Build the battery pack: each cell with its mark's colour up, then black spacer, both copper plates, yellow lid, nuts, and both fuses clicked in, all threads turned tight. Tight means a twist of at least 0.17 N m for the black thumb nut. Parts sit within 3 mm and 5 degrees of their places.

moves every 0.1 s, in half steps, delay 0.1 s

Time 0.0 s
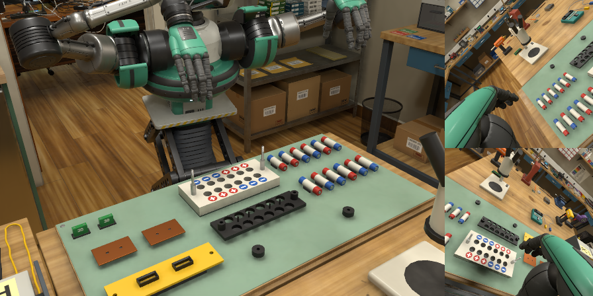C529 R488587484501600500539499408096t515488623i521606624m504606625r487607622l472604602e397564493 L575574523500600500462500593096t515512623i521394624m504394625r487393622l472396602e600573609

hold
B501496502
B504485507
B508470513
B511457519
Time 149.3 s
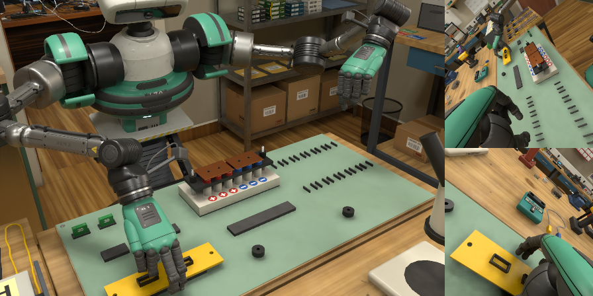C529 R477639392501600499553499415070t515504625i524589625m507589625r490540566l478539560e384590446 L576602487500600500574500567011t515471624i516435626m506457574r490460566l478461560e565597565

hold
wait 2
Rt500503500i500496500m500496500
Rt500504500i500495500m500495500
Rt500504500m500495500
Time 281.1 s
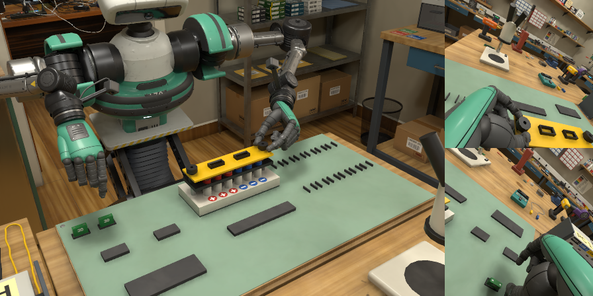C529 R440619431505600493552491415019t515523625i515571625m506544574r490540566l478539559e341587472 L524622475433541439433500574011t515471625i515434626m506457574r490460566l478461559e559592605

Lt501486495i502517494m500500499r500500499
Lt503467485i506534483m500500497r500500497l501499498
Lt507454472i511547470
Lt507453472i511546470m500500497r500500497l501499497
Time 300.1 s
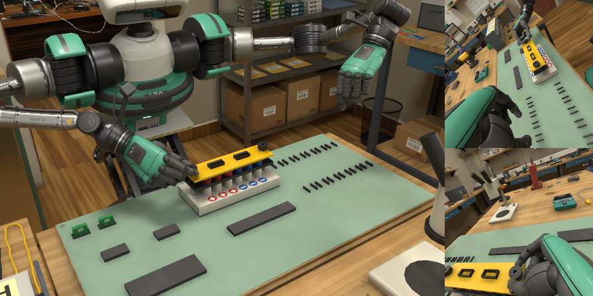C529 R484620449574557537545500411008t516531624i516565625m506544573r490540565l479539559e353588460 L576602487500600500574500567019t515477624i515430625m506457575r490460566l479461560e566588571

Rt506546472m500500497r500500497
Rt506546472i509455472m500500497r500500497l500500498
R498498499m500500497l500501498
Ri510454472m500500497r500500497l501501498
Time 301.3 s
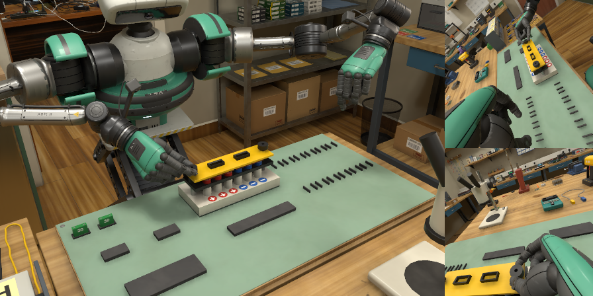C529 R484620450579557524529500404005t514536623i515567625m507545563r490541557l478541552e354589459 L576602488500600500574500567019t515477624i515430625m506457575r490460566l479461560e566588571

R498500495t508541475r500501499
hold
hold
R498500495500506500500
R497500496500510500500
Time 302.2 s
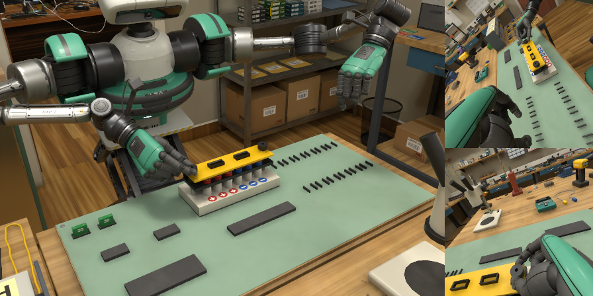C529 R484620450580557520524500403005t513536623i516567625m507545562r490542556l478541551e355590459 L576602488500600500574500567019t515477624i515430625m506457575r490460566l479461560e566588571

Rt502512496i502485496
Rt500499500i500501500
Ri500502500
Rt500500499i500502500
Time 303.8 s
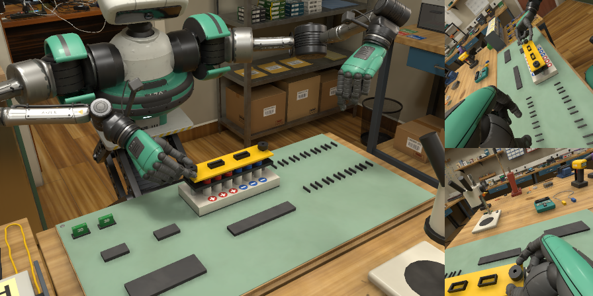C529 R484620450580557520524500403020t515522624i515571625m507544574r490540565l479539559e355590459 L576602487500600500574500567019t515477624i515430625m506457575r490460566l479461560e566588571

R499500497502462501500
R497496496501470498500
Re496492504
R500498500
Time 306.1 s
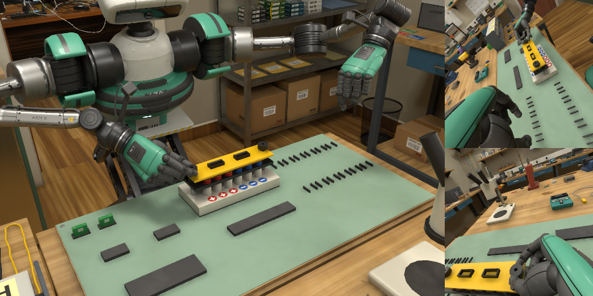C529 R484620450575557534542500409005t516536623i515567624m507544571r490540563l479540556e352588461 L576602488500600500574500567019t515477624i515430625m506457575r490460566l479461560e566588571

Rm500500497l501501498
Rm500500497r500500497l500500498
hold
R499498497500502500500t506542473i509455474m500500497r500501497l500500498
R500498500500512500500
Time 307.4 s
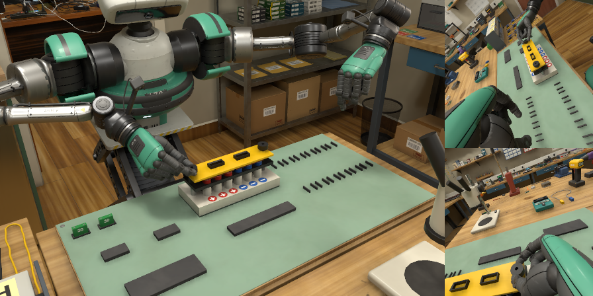C529 R484620451580557518521501402004t513538622i515569625m507545563r490542556l478542551e355589458 L576602488500600500574500567019t515477624i515430625m506457575r490460566l479461560e566588571

R498500495498506499500
R497500496498510499500
hold
R498498495
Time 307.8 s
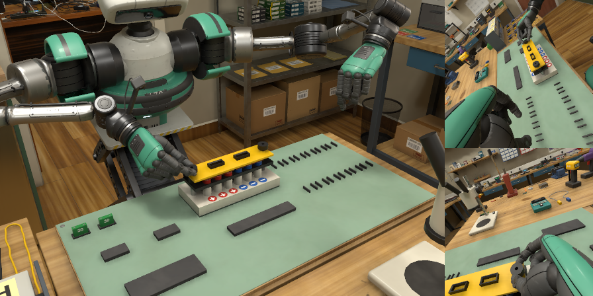C529 R484620451581556515518500402003t513539622i516569625m507545563r490543555l478542551e356590458 L576602488500600500574500567019t515477624i515430625m506457575r490460566l479461560e566588571

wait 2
Rt505522491i504473491
Rt501500500i500499500
Rt500499500i499501500
Rt500499499i499502499
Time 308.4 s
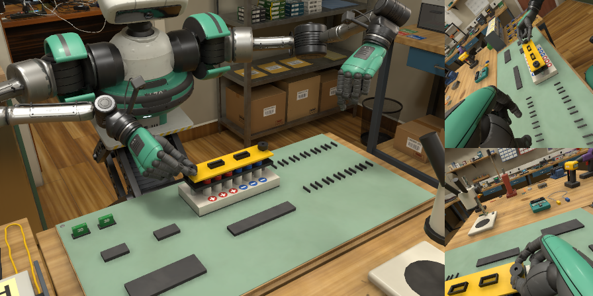C529 R484620451581556514517500401007t513535623i516570625m507545563r490543555l478542551e356590458 L575602488500600500574500567019t515477624i515430625m506457575r490460566l479461560e566588571

Rt500500499i500503500
Rt500500499i500503500
Rt500499499
R500500500i499500500
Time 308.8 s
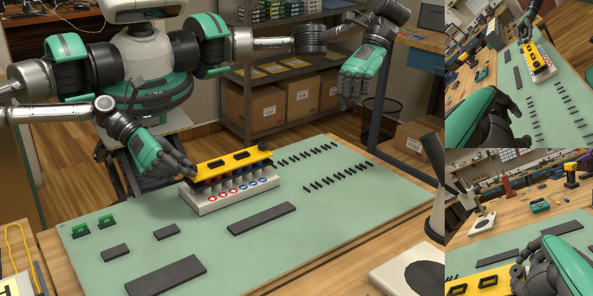C529 R484620450581556514517500401012t513532622i515573625m507545563r490543555l478542551e356590458 L576602487500600500574500567019t515477624i515430625m506457575r490460566l479461560e566588571

Ri500498500
Ri500496500
Ri500496500
Ri500497500
Rt500501500
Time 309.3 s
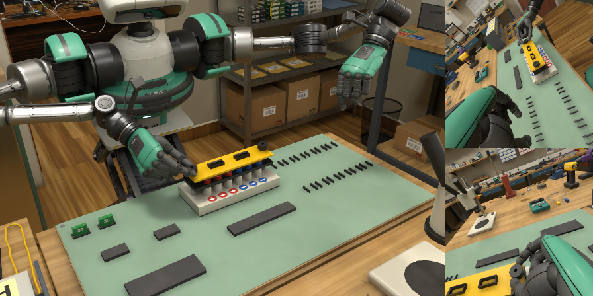C529 R484620450581556514517500401010t513532622i515569625m507545563r490543555l478542551e356590458 L576602487500600500574500567019t515477624i515430625m506457575r490460566l479461560e566588571

R500496500t501490501i500505500m500499504r500498504l500498503
R500488500t501481502i500513500m500498507l500499503
R499482502t501476502i500518500m500498507r500498507l501498506
R499482502t501481501i500515500m499500506r500500504l501499504
R500484500m499501504r500500504l500500503
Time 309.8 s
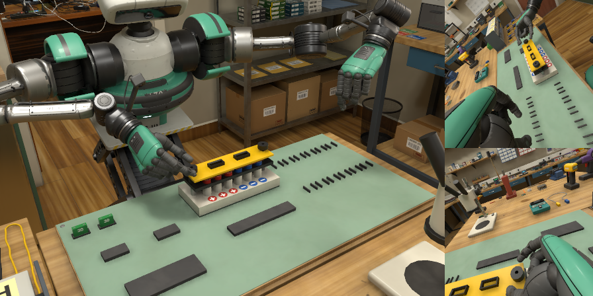C529 R484618450581556514517500401036t514512624i515584625m507543570r490541561l478540555e356589458 L576602487500600500574500567019t515477624i515430625m506457575r490460566l479461560e566588571

R500482500m500501503l500500502
R500480500r500500502
R500480500m500500501r500500502e502484501
R500482500l501500501e500488500
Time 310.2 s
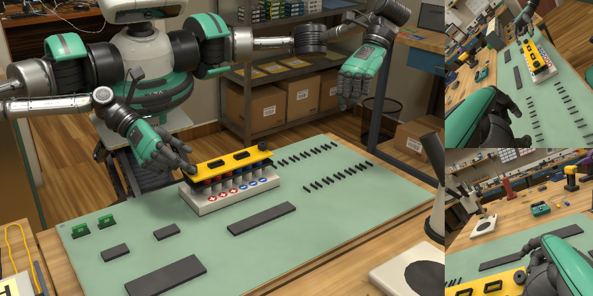C529 R484614450581556514517500401047t515505624i515589625m506544574r490541564l478540558e356587458 L576602487500600500574500567019t515477624i515430625m506457575r490460566l479461560e566588571

R500482500r500499501e500492500 Le500496500
R500482500
R500480500l500499501
R499486502
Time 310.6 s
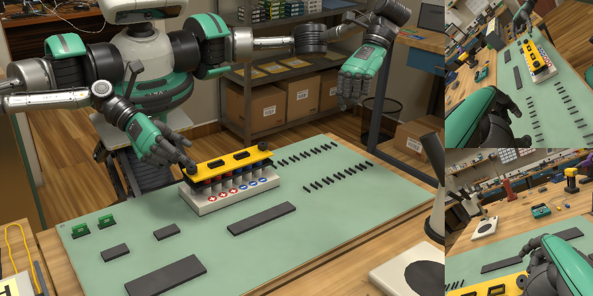C529 R484610450581557514517500401047t515505624i515589625m506544574r490540566l479540559e356585458 L576602487500600500574500567019t515477624i515430625m506457575r490460566l479461560e566587571

hold
hold
hold
Rt500499501i500501501m500500501
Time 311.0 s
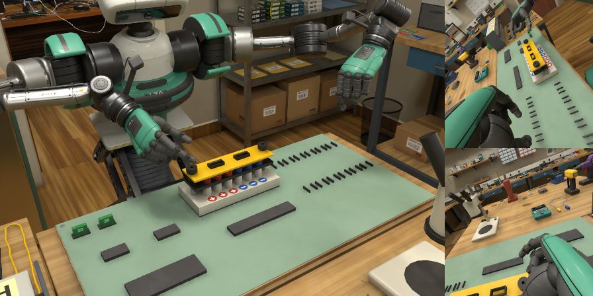C529 R484609450581556514517500401047t515505624i515589625m506544574r490540566l478539560e356585458 L576602487500600500574500567019t515477624i515430625m506457575r490460566l479461560e566587571

Rt500496501i502505501m500501512
Rt500490500i505511500m499513534
Rt500486499i506512499m499544547
Rt500488498i506511498m501557536
Ri504506499m501541516
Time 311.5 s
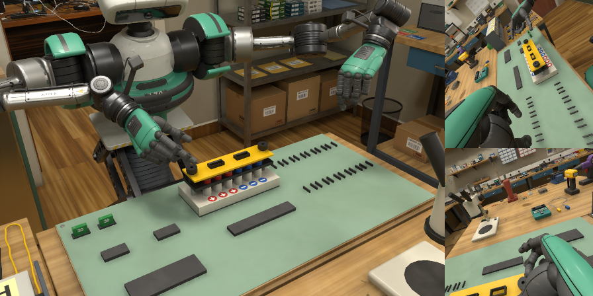C529 R484609450581556514517500401079t515492624i521602625m505569619r490540566l478539560e356585458 L576602487500600500574500567019t515477624i515430625m506457575r490460566l479461560e566587571

Rm501525501
hold
hold
Rm500502500
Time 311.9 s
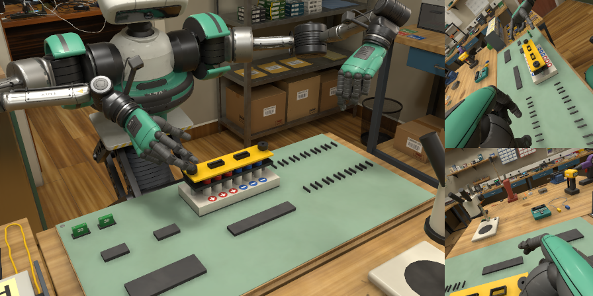C529 R484609450581556514517500401096t515488623i523605625m506605625r490540566l478539560e356585458 L576602487500600500574500567019t515477624i515430625m506457575r490460566l479461560e566587571

hold
R498500499t500508502i500497501m500496501
R487504494496498507500t500514501i500491500m500490500
R476510490493494514500t500516501i500488500m500488500
R469514487491494518500t500512500i500490500m500489500
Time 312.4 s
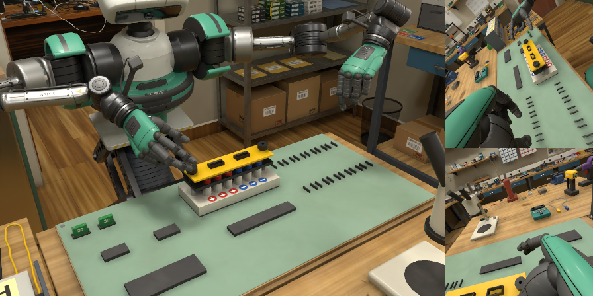C529 R481611449578561514519498402080t515501624i523595626m506597625r490540566l478539560e354585460 L576602487500600500574500567019t515477624i515430625m506457575r490460566l479461560e566587571

R469514487491494518500t500512500i500490500m500488500
R470514488493494519500t500513500i500488500m500488500
R470514488492492521500t500513500i500490500m500488500
R472514488490492520500t500510500i500489500m500488500
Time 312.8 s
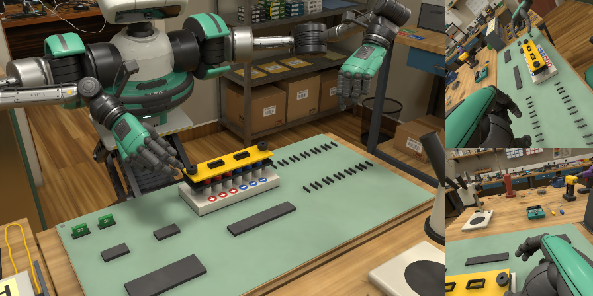C529 R475614446568572513524495403051t515516624i523581626m506583625r490540566l478539560e350586463 L576602487500600500574500567019t515477624i515430625m506457575r490460566l479461560e566587571

R472512488491494518500t500509500i500488500m500488500
R472512488491494518500t500509500i500488500m500488500
R472512488491494518500t501503499i500497499m500497499
R473514487493494519500t502520494i499490497m500490496r500500498l501501498
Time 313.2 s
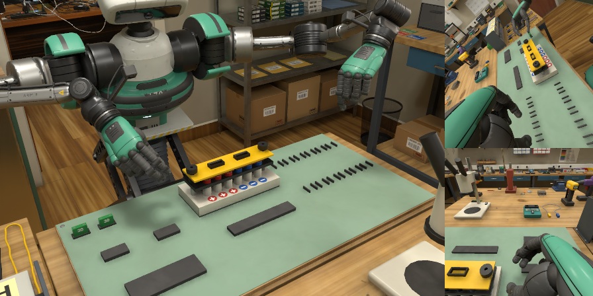C529 R468617444558581511529492405028t515526624i523569625m506569625r490540566l478539560e347586465 L576602487500600500574500567019t515477624i515430625m506457575r490460566l479461560e566587571

R473512487493494519500t500502500i500496500m500496500r500500501l501500500
R472512488490494520500t501509498i500494499m500494499r500500499l500500499
R474512489490492520500t503522491i499487496m500488496r500501498l500500498
R474514489491492518500t500499500i501500500m500499500r500500501l500500501
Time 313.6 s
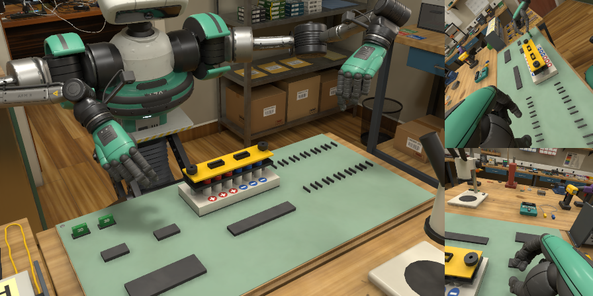C529 R462620441545589508535490407005t516540620i523560623m506561623r490540565l479539558e346587467 L576602487500600500574500567019t515477624i515430625m506457575r490460566l479461560e566587571

R474512489491494518500t501509497i499495499m500495499r500500499l500500499
R474512489493494519500t498482506i501508503m500508504r500500502l500500502
R474512489491494518500
R474514489491494518500
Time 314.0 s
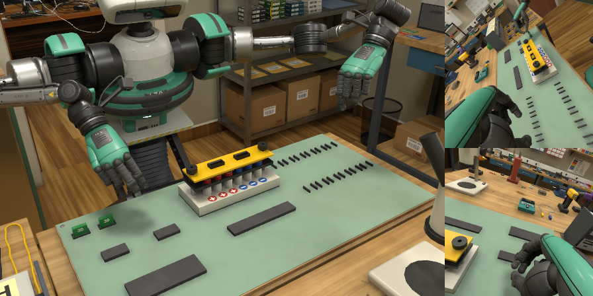C529 R456623438533594504541489409015t515533623i523563625m506563625r490540566l478539559e345587468 L576602487500600500574500567019t515477624i515430625m506457575r490460566l479461560e566587571

R474514489491494518500
R472514488492494521500
R472514488490494520500
R472516488491494518500
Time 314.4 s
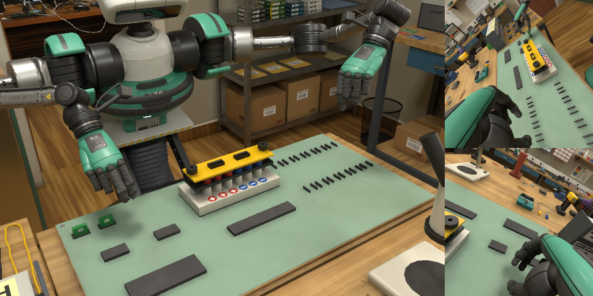C529 R450627435520598499546489412022t515528624i524565625m506565626r490540566l478539560e344588469 L576602487500600500574500567019t515477624i515430625m506457575r490460566l479461560e566587571

R470516488492494516500
R470516488493494514500
R470516488494496513500
R472518488495496511500
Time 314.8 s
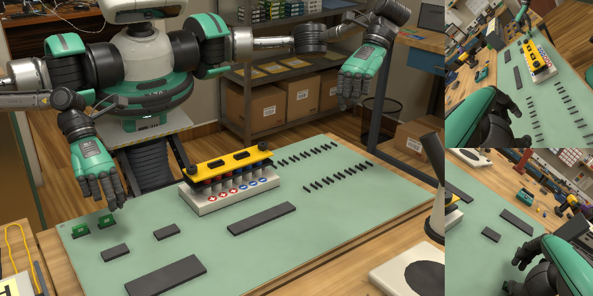C529 R443630432509599494551490414022t515528624i524565625m506565626r490540566l478539560e342589471 L576602487500600500574500567019t515477624i515430625m506457575r490460566l479461560e566587571

R474516489496498509500
R483510494
hold
hold
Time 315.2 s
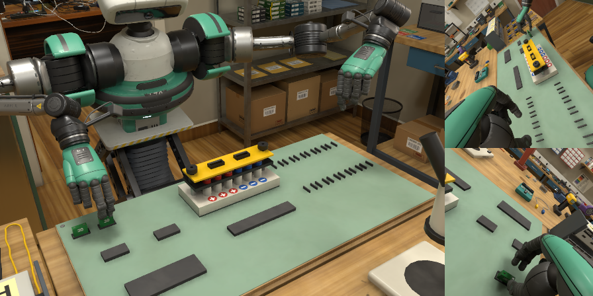C529 R440633431506600492552490415022t515528624i524565625m506565626r490540566l478539560e340590473 L575602487500600500574500567019t515477624i515430625m506457575r490460566l479461560e566587571

hold
R500514500500498500500
R501526498500496500500
R501528498
R500518500
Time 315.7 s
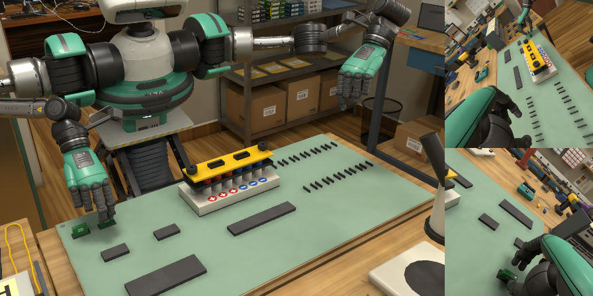C529 R440636431506600492553490416022t515528624i524565625m506565626r490540566l478539560e340590473 L576602487500600500574500567019t515477624i515430625m506457575r490460566l479461560e566587571

R500510500
hold
hold
hold
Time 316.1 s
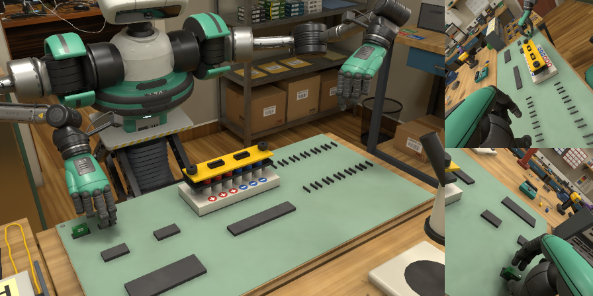C529 R440638431506600492553490416022t515528624i524565625m506565626r490540566l478539560e340590473 L576602487500600500574500567019t515477624i515430625m506457575r490460566l479461560e566587571

Rt500506500i500495500m500495500
hold
Rt500506500i500494500m500494500
Rt500505500i500494500m500494500
Rt500505500i500494500m500494500
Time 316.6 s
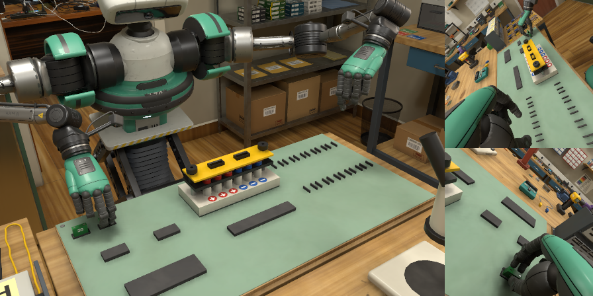C529 R440638431506600492553490416009t515535625i524559626m506558626r490540566l478539560e340590473 L576602487500600500574500567019t515477624i515430625m506457575r490460566l479461560e566587571

Rt500505500i500494500m500494500
Rt500502499i500498499m500498499
Rt500507497i499497498m500497497r500500499l501500499
R499500502t501513495i498495497m500495496r500500497l501500497
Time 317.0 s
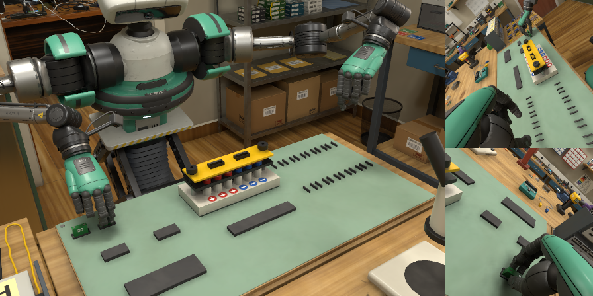C529 R440638431506600492553490416006t515535625i524556625m506556626r490540566l479539560e340590473 L576602487500600500574500567019t515477624i515430625m506457575r490460566l479461560e566587571

Rt501515495i498494498m500494497
R502486501i499494498r500500497l501500497
R507464504r500500497l501500497
R520442510
